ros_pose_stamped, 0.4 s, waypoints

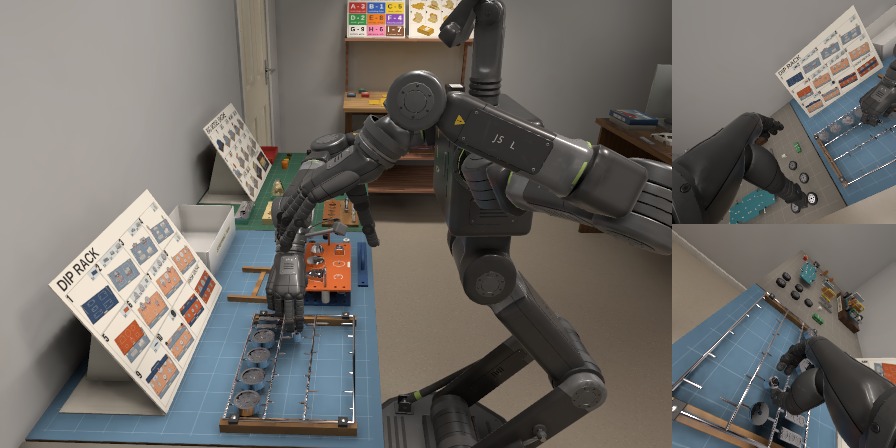R 386 236 65, 0 0 -100, 0 100 0, 28, tips 15 25 124, 23 67 125, 6 69 124, -10 41 65, -21 40 59. L 305 474 370, 0 0 -100, -100 0 0, 96, tips 15 12 123, 21 -106 124, 4 -106 125, -13 -107 122, -28 -104 102. Base. Camera 274 1121 687, 3 -91 -42, -100 -4 0
right_pose: {position: {x: 0.3863, y: 0.2365, z: 0.0646}, orientation: {x: -0.002, y: -1.000, z: 0.001, w: 0.002}}
right_gripper: {position: 0.0281}
right_thumb: {thumb_x: 0.0152, thumb_y: 0.0249, thumb_z: 0.1241}
right_index: {index_x: 0.0233, index_y: 0.0673, index_z: 0.1248}
right_middle: {middle_x: 0.0064, middle_y: 0.0687, middle_z: 0.1243}
right_ring: {ring_x: -0.0097, ring_y: 0.0406, ring_z: 0.0652}
right_little: {little_x: -0.0210, little_y: 0.0395, little_z: 0.0591}
left_pose: {position: {x: 0.3047, y: 0.4735, z: 0.3702}, orientation: {x: -0.708, y: 0.707, z: -0.002, w: 0.001}}
left_gripper: {position: 0.0960}
left_thumb: {thumb_x: 0.0150, thumb_y: 0.0120, thumb_z: 0.1231}
left_index: {index_x: 0.0211, index_y: -0.1056, index_z: 0.1242}
left_middle: {middle_x: 0.0040, middle_y: -0.1062, middle_z: 0.1253}
left_ring: {ring_x: -0.0126, ring_y: -0.1069, ring_z: 0.1215}
left_little: {little_x: -0.0282, little_y: -0.1044, little_z: 0.1022}
base: {forward: 0.0000, left: 0.0000, turn_left: 0.000}

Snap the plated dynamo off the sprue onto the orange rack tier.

right_pose: {position: {x: 0.3863, y: 0.2367, z: 0.0349}, orientation: {x: -0.002, y: -1.000, z: 0.000, w: 0.001}}
right_gripper: {position: 0.0301}
right_thumb: {thumb_x: 0.0150, thumb_y: 0.0243, thumb_z: 0.1243}
right_index: {index_x: 0.0233, index_y: 0.0693, index_z: 0.1248}
right_middle: {middle_x: 0.0064, middle_y: 0.0697, middle_z: 0.1253}
right_ring: {ring_x: -0.0097, ring_y: 0.0406, ring_z: 0.0665}
right_little: {little_x: -0.0210, little_y: 0.0385, little_z: 0.0594}
left_pose: {position: {x: 0.3047, y: 0.4733, z: 0.3703}, orientation: {x: -0.708, y: 0.707, z: -0.002, w: 0.001}}
base: {forward: 0.0000, left: -0.0001, turn_left: 0.000}
